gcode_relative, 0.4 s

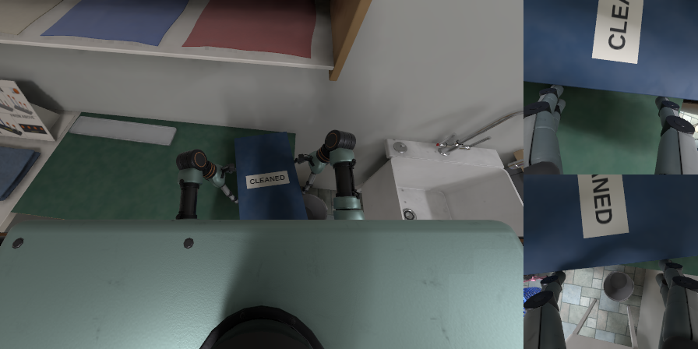R 414 -168 130, -10 36 -93, 99 6 -8, 126, tips 0 -74 145, 12 75 146, -12 74 147. L 376 119 119, 0 -44 -90, -98 -19 9, 126, tips 0 74 146, 12 -74 147, -12 -74 146. Base. Head 0 66. Camera 113 0 819, 41 0 -91, 0 -100 0

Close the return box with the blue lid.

T1 G91 G1 X0.6 Y-0.1 Z-7.7 A1.4 B-0.2 C0.0 S126.1
T2 G91 G1 X-0.4 Y-0.2 Z-1.2 A1.5 B0.0 C0.0 S126.1
